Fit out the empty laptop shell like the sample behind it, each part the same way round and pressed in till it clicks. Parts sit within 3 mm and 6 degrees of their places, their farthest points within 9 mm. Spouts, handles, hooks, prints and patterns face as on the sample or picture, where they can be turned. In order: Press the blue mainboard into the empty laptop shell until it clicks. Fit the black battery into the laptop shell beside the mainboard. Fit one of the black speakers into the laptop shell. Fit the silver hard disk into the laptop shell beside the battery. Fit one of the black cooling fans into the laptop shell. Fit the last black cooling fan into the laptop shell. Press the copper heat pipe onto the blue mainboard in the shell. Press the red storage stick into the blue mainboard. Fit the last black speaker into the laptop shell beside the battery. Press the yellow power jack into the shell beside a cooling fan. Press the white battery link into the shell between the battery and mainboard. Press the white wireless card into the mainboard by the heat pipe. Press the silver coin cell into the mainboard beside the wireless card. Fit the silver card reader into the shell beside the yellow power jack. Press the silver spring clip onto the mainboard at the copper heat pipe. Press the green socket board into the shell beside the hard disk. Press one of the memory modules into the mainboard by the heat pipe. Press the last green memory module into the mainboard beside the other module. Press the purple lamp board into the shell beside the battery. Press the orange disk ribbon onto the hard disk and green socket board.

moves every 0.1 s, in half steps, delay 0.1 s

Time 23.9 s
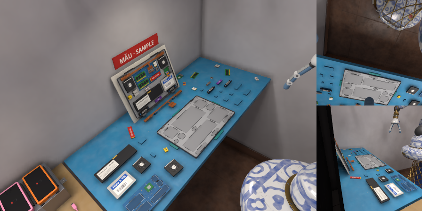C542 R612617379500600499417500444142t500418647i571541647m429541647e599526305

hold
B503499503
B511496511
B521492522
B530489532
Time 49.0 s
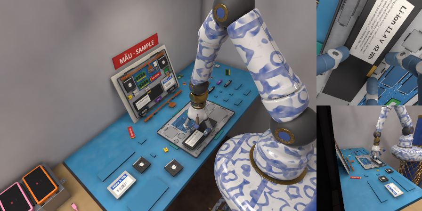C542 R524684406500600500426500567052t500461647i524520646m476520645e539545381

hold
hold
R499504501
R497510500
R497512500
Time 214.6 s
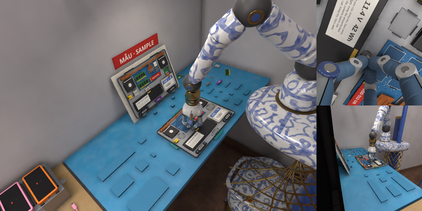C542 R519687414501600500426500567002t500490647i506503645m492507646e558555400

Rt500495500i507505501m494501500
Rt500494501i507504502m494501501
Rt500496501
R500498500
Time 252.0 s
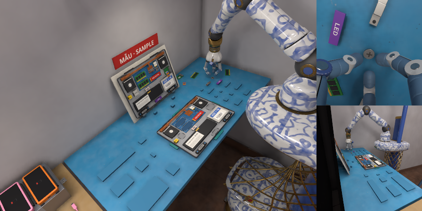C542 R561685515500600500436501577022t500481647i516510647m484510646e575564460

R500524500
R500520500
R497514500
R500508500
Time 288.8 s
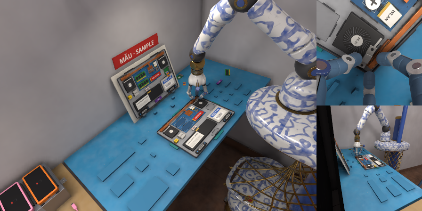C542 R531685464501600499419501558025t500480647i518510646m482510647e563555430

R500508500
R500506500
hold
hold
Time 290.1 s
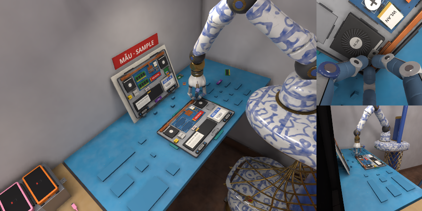C542 R530686464501600499419501558006t500490647i510506647m490506647e562556431

Ri496497500m501499499
Rt500502499i498499499m503498498
Rt500505498i494497496m508496495
hold
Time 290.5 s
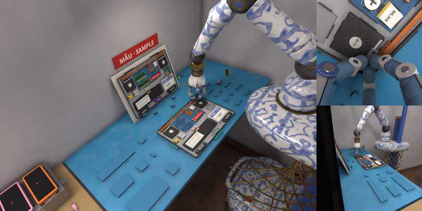C542 R530686464501600500419501558005t500489646i508504647m491505648e562556431

hold
R500498500m508496496
R500494500
R500490500
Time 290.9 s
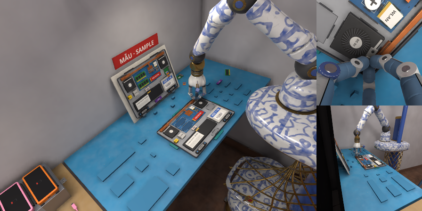C542 R530686464501600499419501558002t500491646i509504647m492504647e562556431

R500486497
R496484490
R490482480501502501500
R482486465503506503500
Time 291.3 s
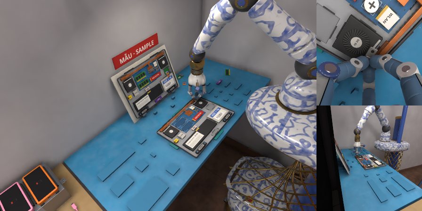C542 R530683462500600500419501558002t500491646i509504647m492504647e563554429

R474492451504510502500
R466498436504510502500
R461500425503510503500e483502437
R466506431501508501500
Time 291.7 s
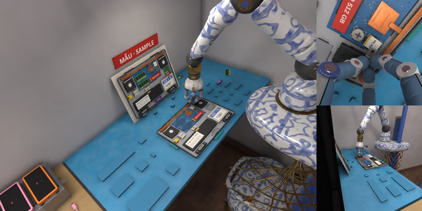C542 R523682450499600503423497564002t500491646i509504647m492504647e562553420

R471512445501508501500
R480512464501508501500
R487508477
R495504488501502501500
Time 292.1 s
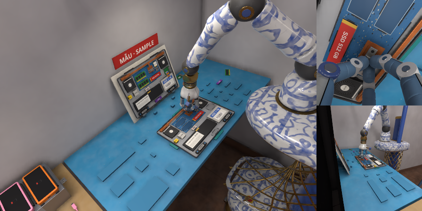C542 R518684440498600504427496568002t500491646i509504647m492504647e558555410

hold
hold
R498502504494500497500
R497506506490498495500
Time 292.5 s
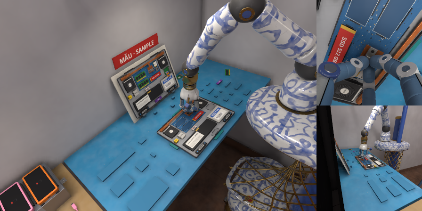C542 R518684439498600504427496569002t500491646i509504647m492504647e558555409

R498508504
R499506501496500498500
R500506500499500499500
R501510501
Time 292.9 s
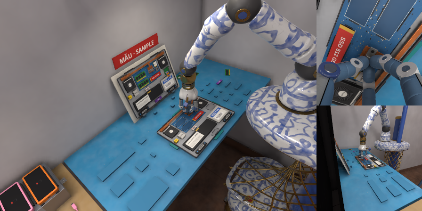C542 R517686439501600499427501568002t500491646i509504647m492504647e556557412

R500514500
R501518499
R501526499
R500530500
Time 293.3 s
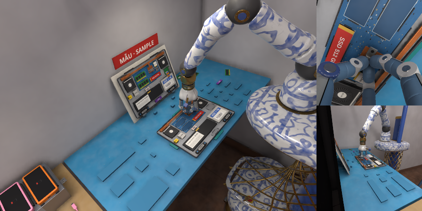C542 R517687440500600500427500568003t500491646i509504646m492504647e556558413

R500530500
R500528500
R501520499
R501510499
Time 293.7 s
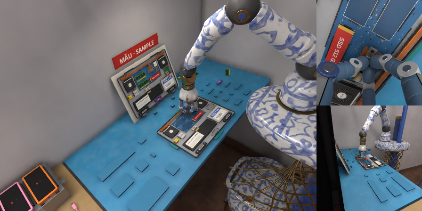C542 R517687440500600500427500568003t500490646i509504646m492504646e555558413

R501500499t500501499i497500498m504499498
R501492499t500496500i502502499m498502499
R500490500t500492501i506504500m493504500
Ri507504501m493504500
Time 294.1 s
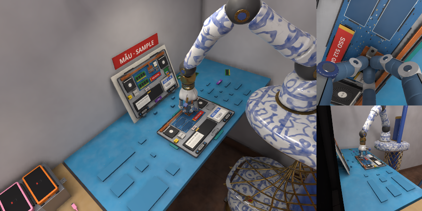C542 R517686439501600500427501568005t500489646i509505645m492505645e556557413

Rm494503501
hold
hold
R501494499
R501488501t500503500i498499500m502499500
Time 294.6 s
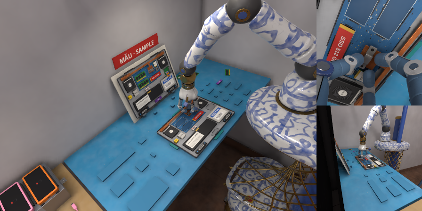C542 R517685439501600500427501568019t500483647i515508646m485508646e556557412

R502490509t500506500i496498500m504498500
R503494519500502503500i496498500
R504494534t500506500i496498500m504498500
R509494549500502506500t500506500i496498500m504498500
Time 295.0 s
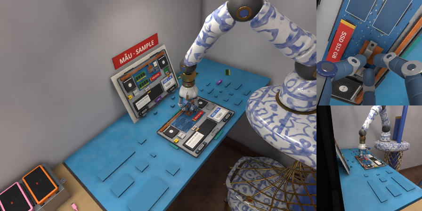C542 R518684441500600500427500568011t500488647i513507647m488507646e558555414

R510494564500500506500t500506500i496498500m504498500
R511492577500500506500t500505500i496498500m504498500
R509492581500502506500i495497500m504498500
R508494582500502506500i495497500m505497500
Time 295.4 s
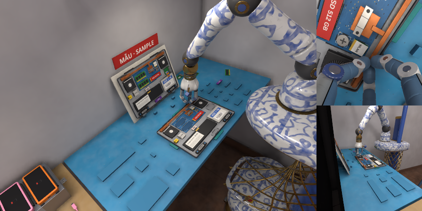C542 R519682455496600499428498569002t500494647i509505647m491505647e560555423

R506496584500502506500t500504498i496497498m504497498
R504496588500502506500t500506497i494496496m506496496
R502498591500502506500t500505498i495497497m505497497
R499500591501502507500t500506497i494496497m506496497
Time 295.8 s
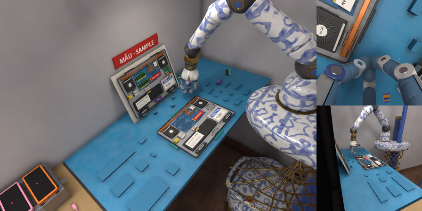C542 R520681473492600499429495570000t500494648i507504648m493504647e562557435

R496502593501500507500
R493502596500500506500
R490504599500502506500t500505497e501546548
R488506600501502507500
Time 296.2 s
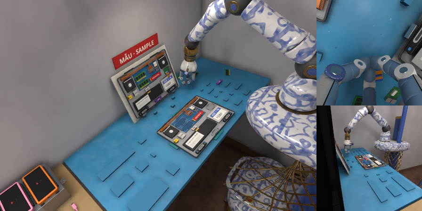C542 R519681494488599498430493571000t500494648i507504648m493504647e564564447

R487506601501502507500i495497496m505497496
R487506601501502507500m505497497
R488506587501502507500t500505497i495497497
R488506567501502507500
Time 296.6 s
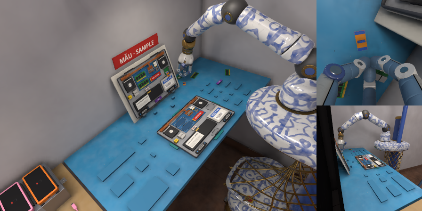C542 R516683516483599498431490572000t500494647i507505647m493505647e565578459

R492504548
R494502529501500504500t500504498i495497497
R498500513m505497497
R498498504
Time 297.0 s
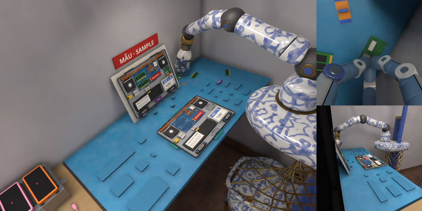C542 R514684527480598498432488572000t500494647i507505647m493505647e567588466

R500500500
hold
R500502500
R500510500
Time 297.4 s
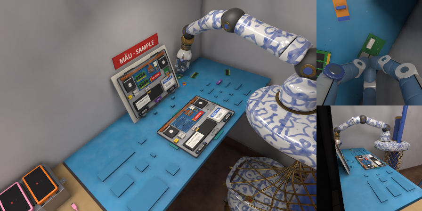C542 R514684528479598498432487572000t500494647i507505647m493505647e567588466

R500520500
R500522500
R500520500500502500500i496498498m504498498
R501518499
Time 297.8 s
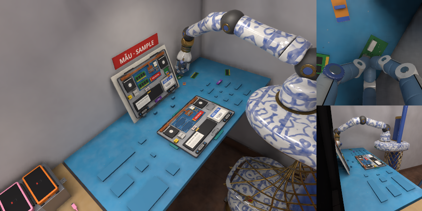C542 R514687528479598498432487572000t500494647i507505647m493505647e567591467

R501514499
R503506497i496498497
R504506496t500510494i486492491m513492491
R509506492t500518489i477486483m522486483
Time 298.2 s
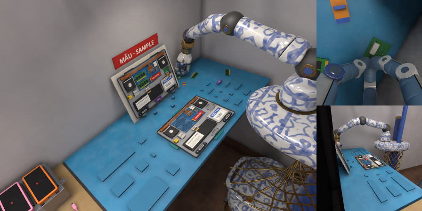C542 R515689527479598499433487573000t500495647i507505647m493506647e567592467

R515504487t500521486i474484479m526484479
R516502485
R515502487
R510502491t500520487i474483479m525483479
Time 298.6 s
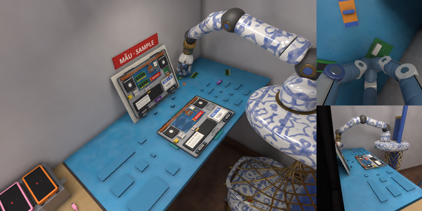C542 R517690525479598499433487573000t500497645i506505646m495506646e568588466

R507502493i475483480m525483480
R504496496t500512492i482488486m517487486
R503488497t500498498i497496496m503496496
R500478500500498500500t500489501i507503500m492502500
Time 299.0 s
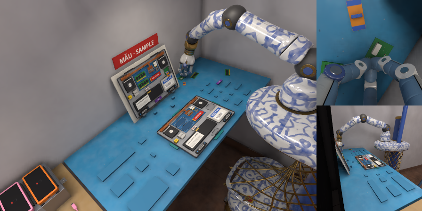C542 R519690524479598498433487573000t500496646i506505646m495505646e568585466

R500472500t500489501i508504501m492504501
R500482500
hold
hold
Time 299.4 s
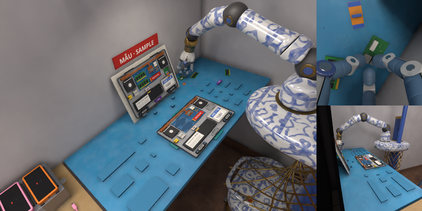C542 R519685524479598498432487572013t500484647i513507646m488507646e569582465

hold
R500494500m499500500
R500488500t500499500i501501500m498501500
R500490500500500494500
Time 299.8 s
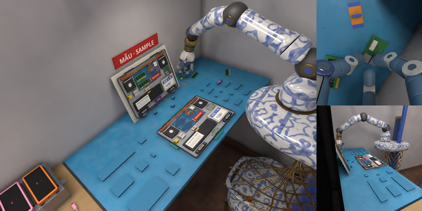C542 R518684524479598498432487572016t500483647i514508647m486508647e569582465

R499496501502500487500
R494500505502500479500
R493500507501498475500
R494504503501498477500
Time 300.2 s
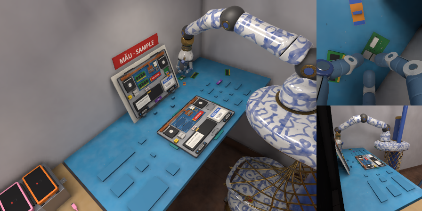C542 R518683524491600499431494572019t500483647i515509647m485509647e565585463

R496504501501500486500
R497502500500500492500
R500500500500500497500
hold
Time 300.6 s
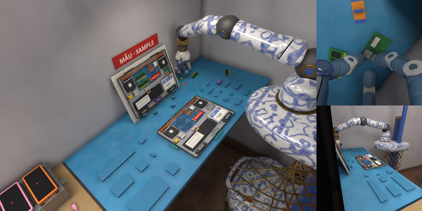C542 R518684525501600499430501571019t500483647i515509647m485509647e562593463

hold
R501508501
R501516501
R500522500
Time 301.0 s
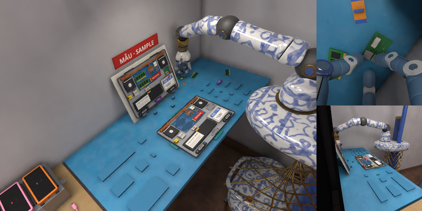C542 R518685525500600499430501571019t500483647i515509647m485509647e562594463

R500520500500502500500
R500516500
R500514500
R500508500
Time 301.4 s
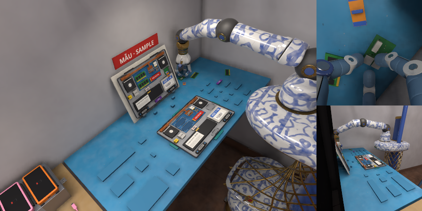C542 R518690525501600499431501572019t500483647i515509647m485509647e562597464

R500504500
Rt500503500i497498500m502499500
Rt500506500i495497500m504497500
hold
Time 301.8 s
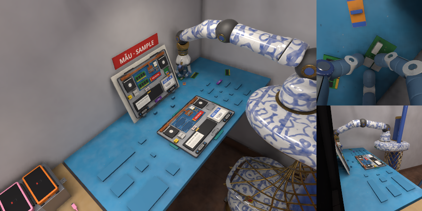C542 R518691525500600499431501572016t500484647i514508647m485508647e562598464

R500500500t500506500i495497500m505497500
Rt500502500i499499500m505498500
Rt500500499m505497499
Ri500500499m506497499
Rt500502499i497499498m503499498
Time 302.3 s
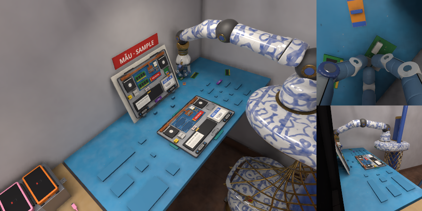C542 R518690525500600499431501572008t500489647i511506647m489506648e562598464

Rt500505498i492497496m507497496
Rt500507498i490496495m508496495
Rt500505498i491496496
Rt500503499m507497497
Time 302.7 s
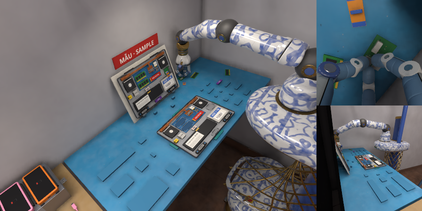C542 R518690525500600499431501572006t500491646i512505647m490505647e562598464

Rt500504498m508496496
Ri490496495m509496495
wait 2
R500498500
R500496500
R500490500t500503498i491496496m508497496
R500484500t500503499i492497497m507497497
R500480500
R501474499
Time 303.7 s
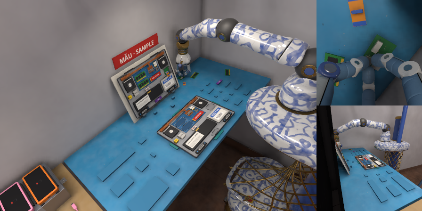C542 R518688525500600499431501572006t500491646i511505647m490505647e562596464

R505470490
R509470481t500502499
R514478468500498500500t500501499i494498497m506499497
R520488454i493498497
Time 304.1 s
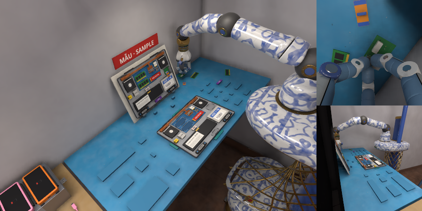C542 R519683523500600499431500572004t500492646i511505647m490504647e562589461

R525492439499498499500
R532492428499498499500t500502499i492497496m507498496e499430452
R535492422t500503499m508498496e501432450
R535494422499498499500i491496495m509497496e508440455
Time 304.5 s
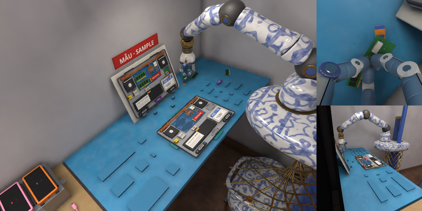C542 R524681510500600500429500571004t500492645i511505647m490504647e562574453

R533496424e512446459
R533498424497498500500t500503498e510452461
R533498424497498500500e512456462
R533500424499498499500
